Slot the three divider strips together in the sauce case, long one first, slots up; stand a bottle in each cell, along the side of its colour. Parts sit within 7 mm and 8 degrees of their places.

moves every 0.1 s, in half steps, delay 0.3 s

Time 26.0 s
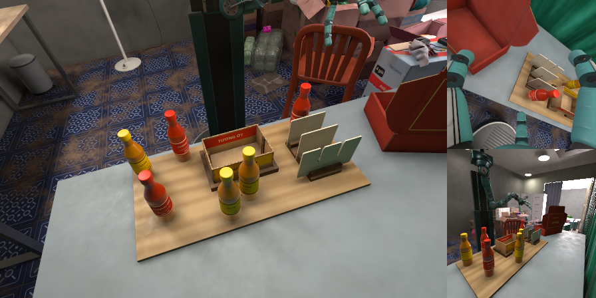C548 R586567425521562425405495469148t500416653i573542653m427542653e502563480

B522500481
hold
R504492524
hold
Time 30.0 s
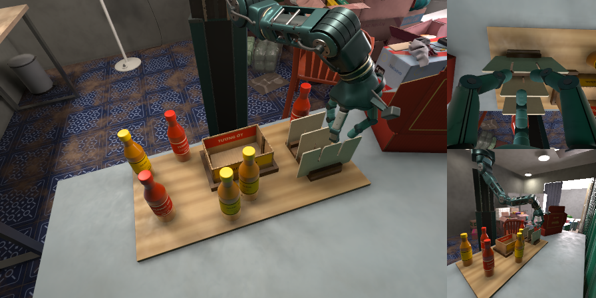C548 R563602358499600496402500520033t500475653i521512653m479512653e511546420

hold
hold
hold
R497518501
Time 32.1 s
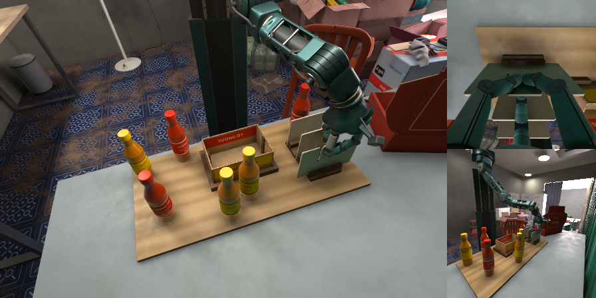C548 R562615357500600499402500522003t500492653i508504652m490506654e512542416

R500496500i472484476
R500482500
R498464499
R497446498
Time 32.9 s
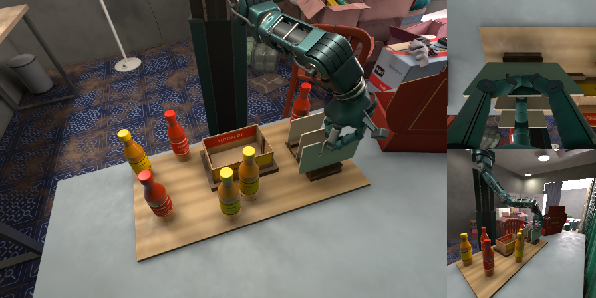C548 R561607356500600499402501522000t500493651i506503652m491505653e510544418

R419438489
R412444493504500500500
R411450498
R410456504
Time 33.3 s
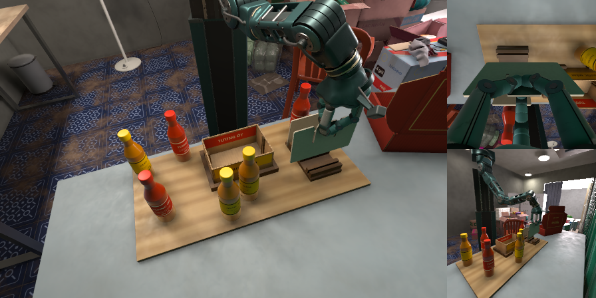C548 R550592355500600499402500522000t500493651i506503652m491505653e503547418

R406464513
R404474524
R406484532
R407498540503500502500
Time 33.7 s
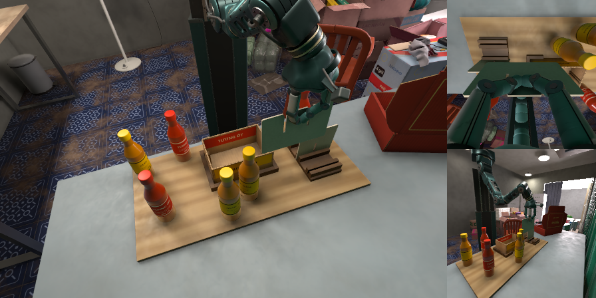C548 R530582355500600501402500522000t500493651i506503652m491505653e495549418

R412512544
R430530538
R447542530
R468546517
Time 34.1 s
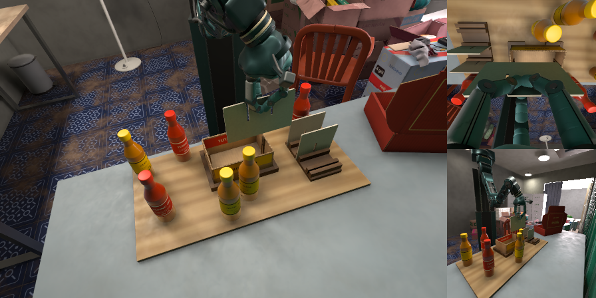C548 R512579361500600501402500522000t500493651i506503652m491505653e488553422

R486542507502500501500
R497524501
R500508500
hold
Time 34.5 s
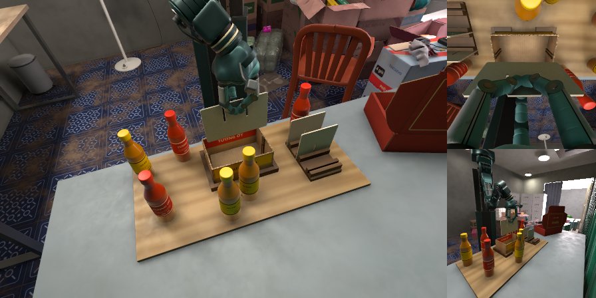C548 R500588368500600502402499522000t500493651i506503652m491505653e482558431

hold
R501524498501500503500
R502546497501498506500
R504544498
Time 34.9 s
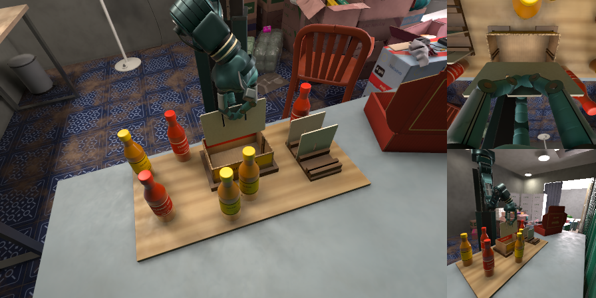C548 R500590368499600503402499522000t500493651i506503652m491505653e482558431

R501530498
R500526500
R500532500
R500546500
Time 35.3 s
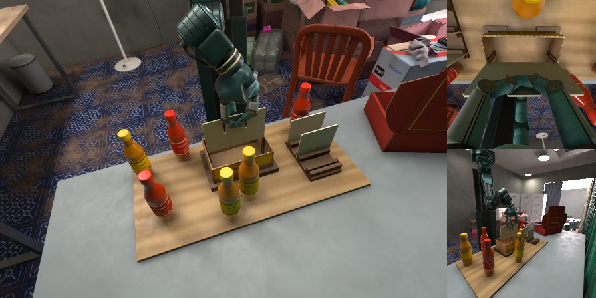C548 R500598368497600503402496521000t500493651i506503652m491505653e483558433

R500558500
R500560500
R500556500
R500542500
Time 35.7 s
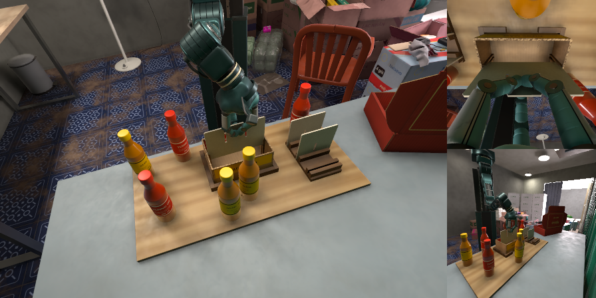C548 R500608368497600503402496521000t500493651i506503652m491505653e483559435

R500526500
R500510500
R499504502
hold
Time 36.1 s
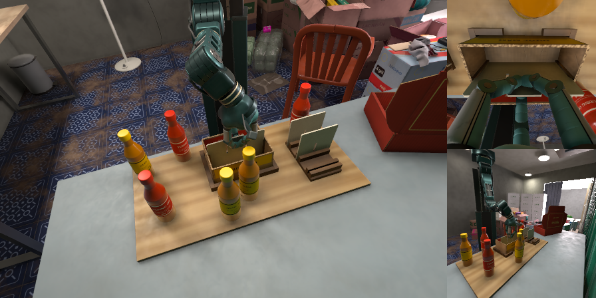C548 R500617368497600503402496521000t500493651i506503652m491505653e483559435

hold
R500500500t500518488i475486480m529483477
Rt500504495i490494491m514492489
Rt500488500i508505499m495503497
Rt500483501i515509501m488507499
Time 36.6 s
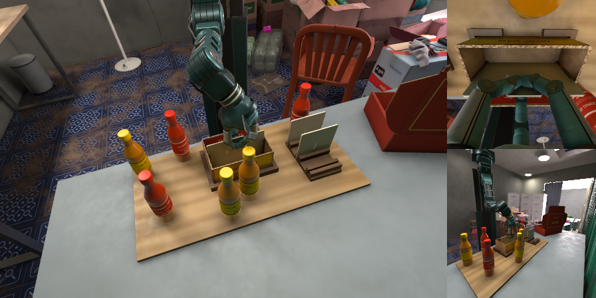C548 R500617368497600503402497521000t500494651i506503651m491505653e483559436

R500498500t500482502i517510502m487507500
Rt500489502
Rt500497501i505503501m496502501
Rt500501500
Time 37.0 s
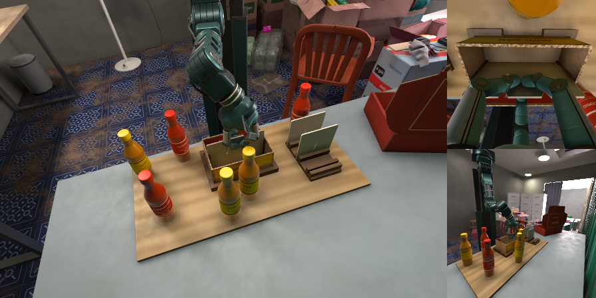C548 R500617368497600503402496521012t500485651i510506650m487507651e483559436

R500488500
R500468500
R506454502
R517454506
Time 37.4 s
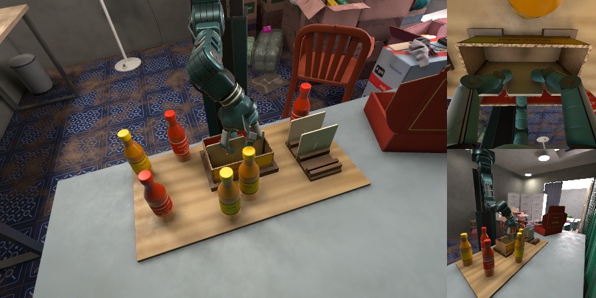C548 R500617368497600503402496521034t500475653i522513652m478513652e483559436

R536460514502496501500
R557470522500486500500
R568480524500476500500
R566486523501468498500
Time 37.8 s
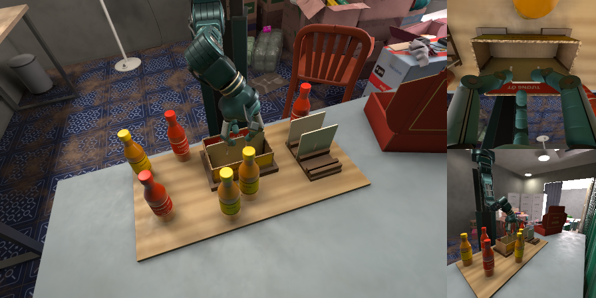C548 R502608369497600503402496521034t500476652i522513653m478513652e484559436

R562490521499462497500
R560492522499460497500
R560494522499462497500
R561496520499462497500
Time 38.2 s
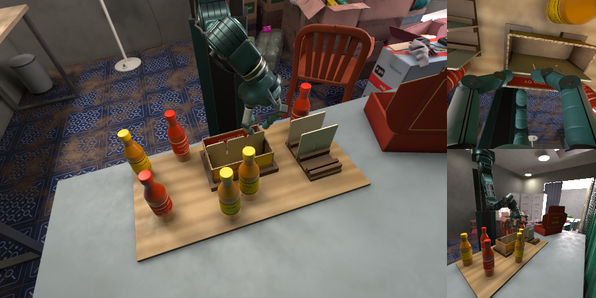C548 R515604373496600502400496505034t500476652i522513653m478513652e487559436

R562496521501460498500
R562496521501462498500
R561498520499462497500
R560500522499462497500
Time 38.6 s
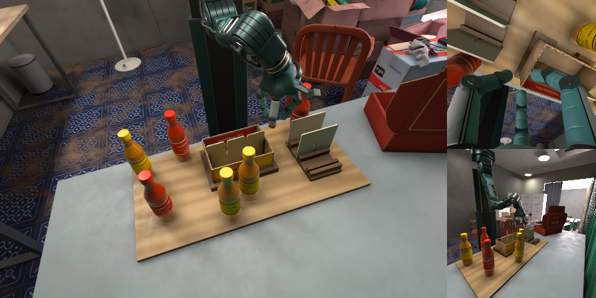C548 R529602378498600501404498472034t500476652i522513653m478513652e494558434

R560500522499462497500
R559504523501462498500
R550508518501468498500
R535512513501476498500
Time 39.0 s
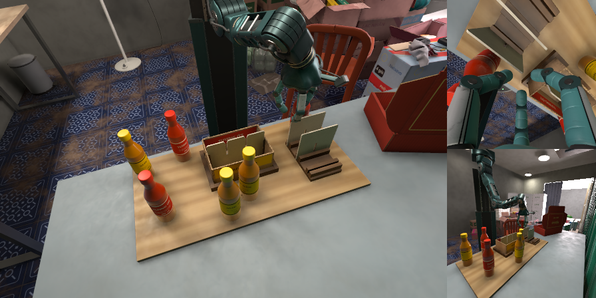C548 R541602382498600500414498449034t500476652i522513653m478513652e498556432

R517510506499486497500
R505506503
R500502500500498500500
hold
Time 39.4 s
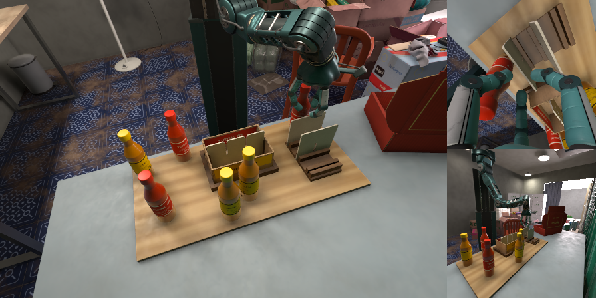C548 R552604386499600500430499429034t500476652i522513653m478513652e505553429

hold
R498514499
R495530497501498498500t500503500i497499500m502499500
R495540497t500505500i496497500m504498500
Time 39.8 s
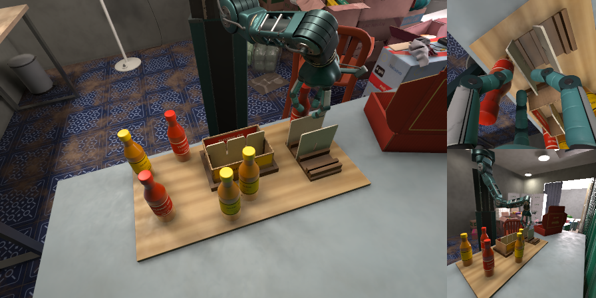C548 R552604387500600500431500428034t500476652i522513653m478513652e505553429

R498542499m504498500
R500532500t500505500i495497500m504497500
R500520500t500505500i495497500m504497500
R500510500t500505500m504497500
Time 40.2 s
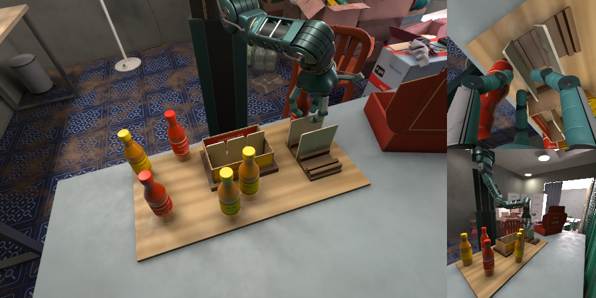C548 R552610386500600500432500427030t500478652i520512653m480512653e505553429

Rt500505500i495497500m505497500
Rt500505500i495497500m505497500
Rt500505500i495497500m505497500
Rt500505500i495497500m505497500
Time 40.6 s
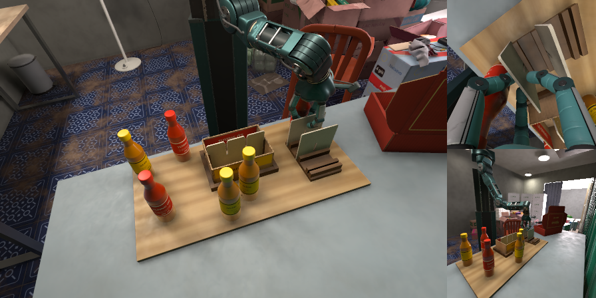C548 R552615386500600500432500427017t500485652i515508653m485509653e505553429

Rt500505500i499499500m505497500
Rt500500499m505497500
Rt500505497i492495495m507496496
Rt500514492i480488487m517490488
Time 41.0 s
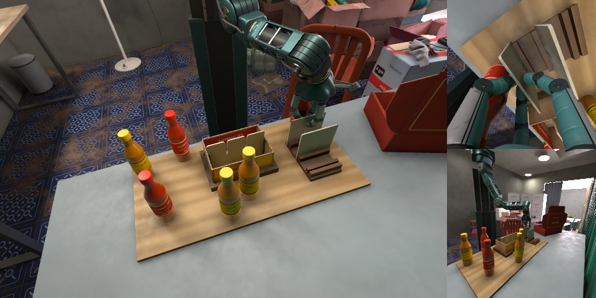C548 R552615386500600500432500427007t500489653i511506653m490506653e505553429

Rt500522486i470483477m526485477
Rt500523485i469482475m527484476
hold
R500496500m526485478
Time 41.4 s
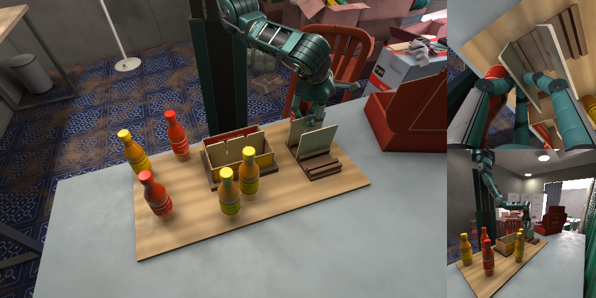C548 R552615386500600500432500427001t500492651i510506653m494504652e505553429

R500480500
R500460500
R499446502500510500500
R497440501499524502500
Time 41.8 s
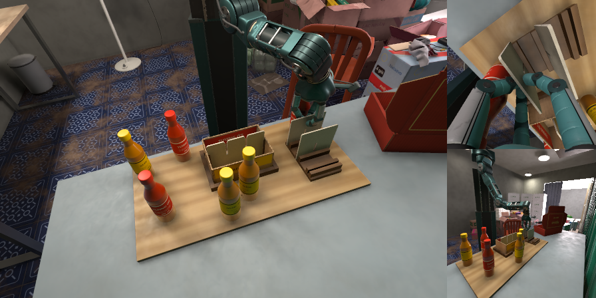C548 R552613386500600500432500427000t500493651i509505652m494503651e505553429

R492442497499532502500
R486448496500536500500
R478456493500538500500
R473460490500538500500
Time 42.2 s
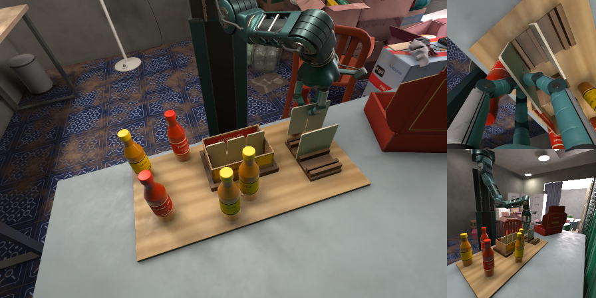C548 R552603386500600499424499435000t500493651i509505652m494503651e504554430

R467464488500538500500
R465466487499536502500
R461472487499536502500
R459476486500538500500
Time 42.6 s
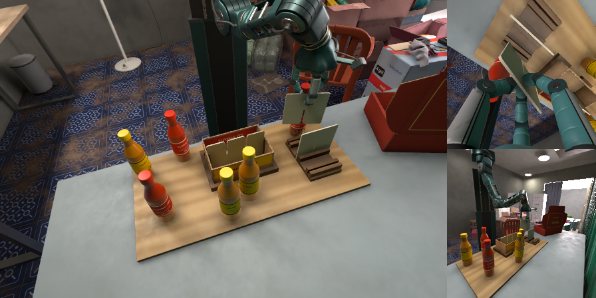C548 R546592384500600499407500462000t500493651i509505652m494503651e500556433

R455480485500538500500
R455482485499536502500
R455484485499536502500
R456486484499538502500
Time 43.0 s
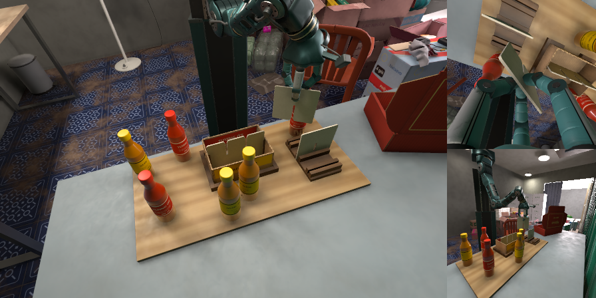C548 R537587381500600499401500489000t500493651i509505652m494503651e496558434

R454488482499538502500
R453490484500538500500
R451490483500536500500
R451492483499536502500
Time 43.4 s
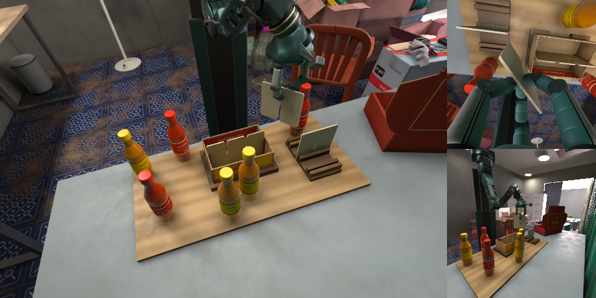C548 R528584378499600499401499514000t500493651i509505652m494503651e493558435

R453492484499538502500
R453494484499538502500
R453498484499536502500
R457504486499534502500
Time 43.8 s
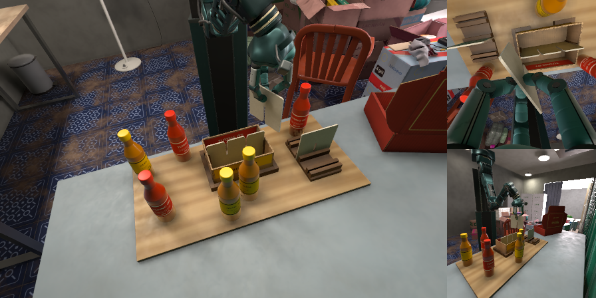C548 R518582374498600499409499541000t500493651i509505652m494503651e490559436

R469508489499528502500
R481510493499518502500
R492508497500508500500
R497504501500502500500
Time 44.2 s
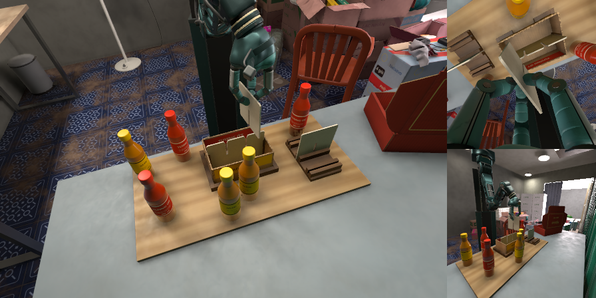C548 R508582371498600499423499563000t500493651i509505652m494503651e487560437

hold
hold
R502520497499502502500
R505538496499504502500
R503538499
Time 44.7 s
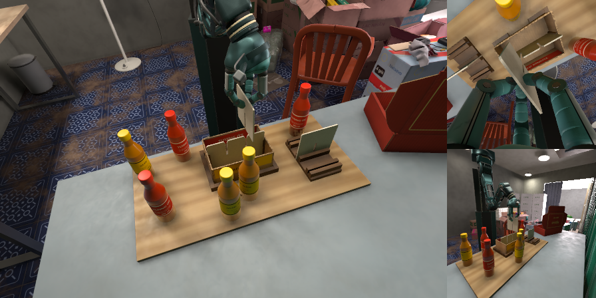C548 R507583371497600499426499568000t500493651i509505652m494503651e486560438

R500528500
R500524500
R500526500
R500528500
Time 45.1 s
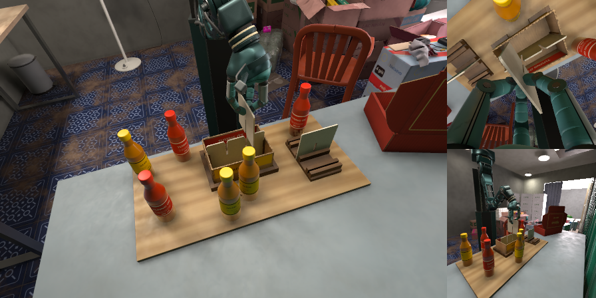C548 R507590370496600499428498569000t500493651i509505652m494503651e486561441

R500532500
R500540500
R502546501
R502548501
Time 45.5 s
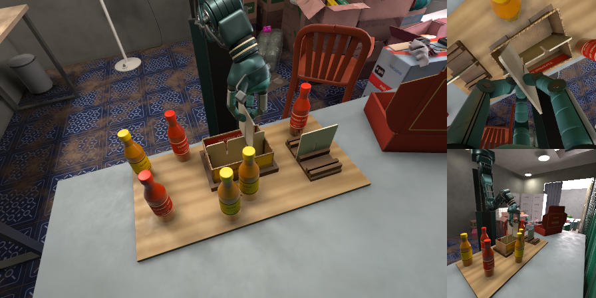C548 R507594370497600499428498569000t500493651i509505652m494503651e486562443

R500548500
R499538502
R501528503
R502516501
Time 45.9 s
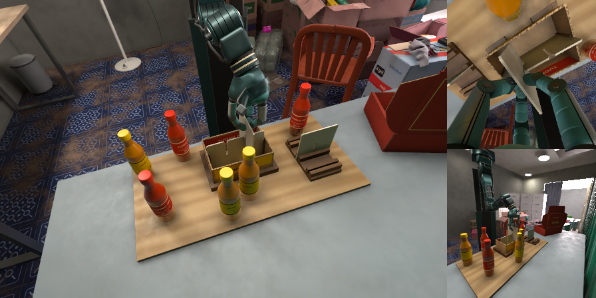C548 R507603370496600499428498569000t500493651i509505652m494503651e486562446

hold
R500502500500500500500
hold
Rt500520487i470483476m525485478
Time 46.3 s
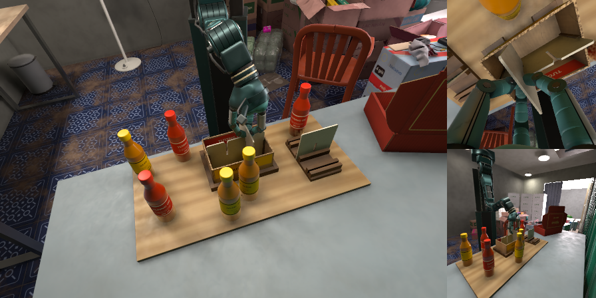C548 R507609370496600499428498569000t500493651i509505652m494503651e485563447

Rt500512492i479488484m517490486
R500500500t500496498i496498495m500500496
Rt500485501i509505500m488507501
Rt500484502i511506501m485508502
Rt500484503i512507501m484509503
R500494500t500494501i508505501m492505501
R500480500498500499500t500499500i506503501m498501500
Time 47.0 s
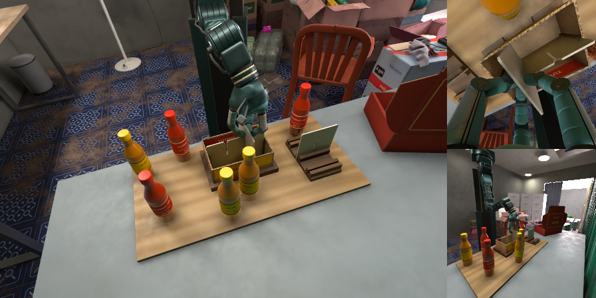C548 R507609370496600499428498569011t500485650i512507651m490506650e485563447

R500464500495500497500t500502500i500500501
R499456502485498493500i498499500
R498456499479498489500
R491468487479498489500
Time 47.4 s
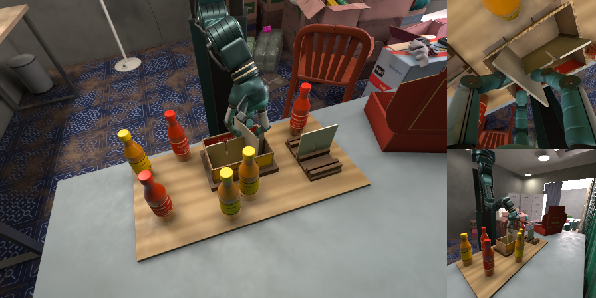C548 R507606370497600498428499569033t500476652i522513652m479512652e485563447

R487486475482498491500
R489504476489500495500
R495514482
R498520492498500499500
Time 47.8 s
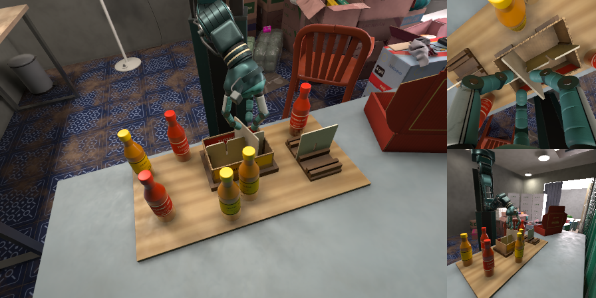C548 R506598367505598482427516567030t500477652i520512652m480512652e484564452

R499522497
R499532502m499500501
R499538502m498501502
R500538500
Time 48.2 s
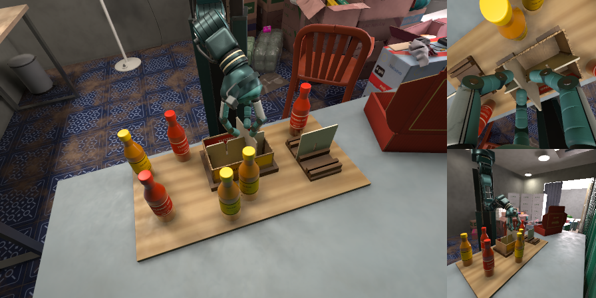C548 R505601365506598480427518566029t500477652i520512652m482511651e483564452

R500534500m497502503
R500524500m496502503
Rm496503503
R502508501m494504504
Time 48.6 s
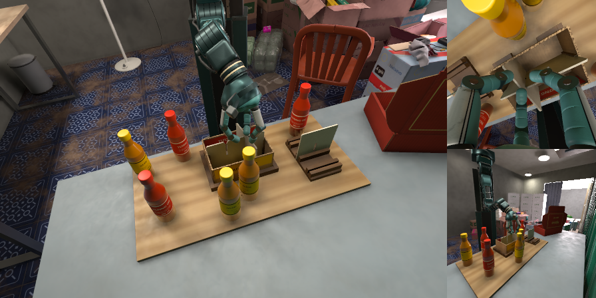C548 R505608365506598480427518566028t500477652i520512652m483510651e483564453

Rm492504504
R500506500t500502500i498499500m496503503
R501492503500496500500t500503499i496498499m501500500
R500478507497494501500t500509496i489493495m509495496
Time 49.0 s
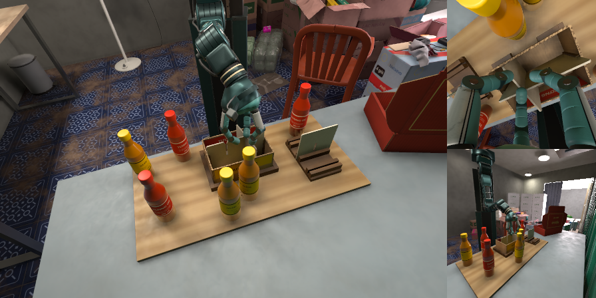C548 R505608365506598479428519566027t500477652i520512652m484509651e483564453

R496472517494492498500t500515493i481489490m518489490
R493478533491488496500t500499501i502501501m497502501
R488496552489484495500
R486514562487482494500
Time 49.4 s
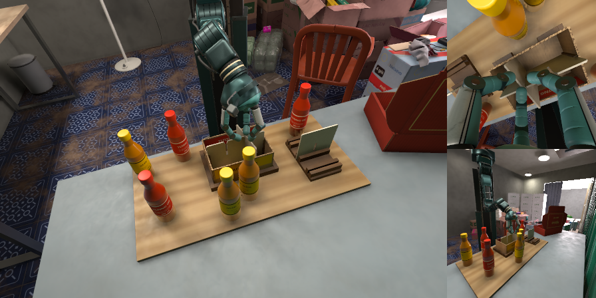C548 R505605366507597478426520564015t500483650i514508650m487507650e483564454

R489526550489484495500
R495530530492490497500
R497536512
R499534502t500502500i498499500m502499500
